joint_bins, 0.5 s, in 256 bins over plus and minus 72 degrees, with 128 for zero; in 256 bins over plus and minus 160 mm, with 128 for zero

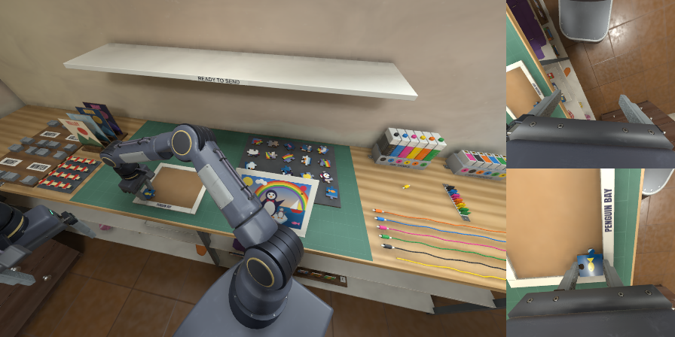R joints 3 63 21 56 -41 71 -2, 633 -146 26, 0 0 -100, -44 90 0, 44. L joints -25 23 3 89 -19 78 33, 437 89 239, 0 0 -100, 0 100 0, 110. Torso joints 484. Base. Head -53 49. Camera 21 -63 675, 39 -53 -75, -80 -60 0

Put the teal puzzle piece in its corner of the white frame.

128 129 128 128 128 127 128 131 128 128 128 128 128 128 128 255 128 128 128 128 128 128
